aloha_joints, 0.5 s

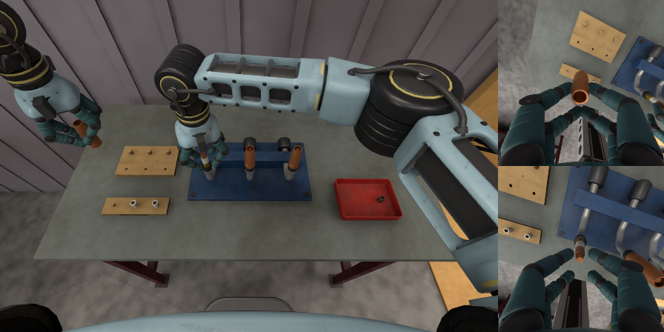R joints 88 -4 -93 73 -91 86 -30, 439 104 184, 0 0 -100, 30 -95 0, 19, tips 18 -17 131, 19 18 131, -19 18 131, -19 -18 131. L joints 99 73 -92 109 -85 96 -31, 439 337 263, 0 0 -100, 39 -92 0, 16, tips 19 15 130, 19 -17 130, -19 -4 127, -19 5 127. Torso joints 796. Base. Head 0 57. Camera 125 3 633, 55 0 -84, 0 -100 0
[1.732, 1.279, -1.597, 1.903, -1.485, 1.675, -0.545, 0.14, 0.019, 0.015, 0.130, 0.019, -0.017, 0.130, -0.019, -0.004, 0.127, -0.019, 0.005, 0.127, 1.541, -0.071, -1.628, 1.277, -1.587, 1.506, -0.530, 0.17, 0.018, -0.017, 0.131, 0.019, 0.018, 0.131, -0.019, 0.018, 0.131, -0.019, -0.018, 0.131, 0.796, 0.000, 0.000, 0.000, 0.003, 0.990]

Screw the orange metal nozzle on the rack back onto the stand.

[1.733, 1.279, -1.597, 1.904, -1.485, 1.676, -0.544, 0.01, 0.019, -0.015, 0.113, 0.019, 0.028, 0.095, -0.019, 0.026, 0.102, -0.019, -0.025, 0.103, 1.544, -0.051, -1.631, 1.233, -1.578, 1.505, -1.913, 0.16, 0.018, -0.017, 0.131, 0.019, 0.017, 0.131, -0.019, 0.017, 0.131, -0.019, -0.018, 0.131, 0.796, 0.000, 0.000, 0.000, 0.004, 0.990]
